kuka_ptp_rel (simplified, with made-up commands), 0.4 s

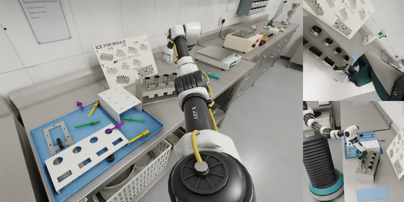R joints 64 65 38 22 -80 -19, 319 -836 1101, -25 -13 -96, 78 -62 -12, 10, tips 15 30 123, 15 64 125, 6 45 62, -10 43 56, -22 42 51. Torso joints 357. Base. Head -57 38. Camera 53 -80 1470, 41 -66 -63, -84 -54 2

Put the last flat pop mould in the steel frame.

PTP_REL {A1 -14.07, A2 4.01, A3 8.19, A4 11.78, A5 2.31, A6 5.78}
GRIP(0.0)
